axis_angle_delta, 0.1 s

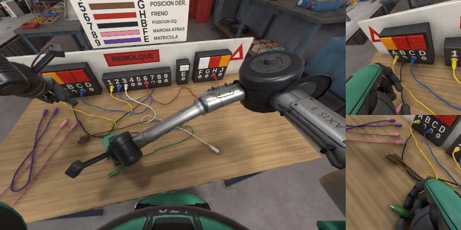R 288 222 -4, -15 21 -97, 81 59 0, 13, tips 17 28 106, 17 66 108, 7 44 74, -10 40 66, -21 39 59. L 438 355 139, 19 -16 -97, -64 -77 0, 13, tips 17 -27 106, 17 -67 107, 6 -44 74, -10 -41 66, -22 -39 60. Base. Head 0 46. Camera 128 0 452, 61 0 -79, 0 -100 0

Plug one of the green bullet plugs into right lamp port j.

right position: -0.1 -0.1 0.0; gripper: 0.9; thumb: 0.0 0.5 0.0; index: 0.0 -0.5 0.0; middle: 0.0 0.0 0.0; ring: 0.0 0.0 0.0; little: 0.0 0.0 0.0
left position: 0.0 0.0 0.0; gripper: 1.3; thumb: -0.1 0.0 0.0; index: 0.0 0.0 0.0; middle: 0.0 0.0 0.0; ring: 0.0 0.0 0.0; little: 0.0 0.0 0.0
base: 0.0 0.0 0.0
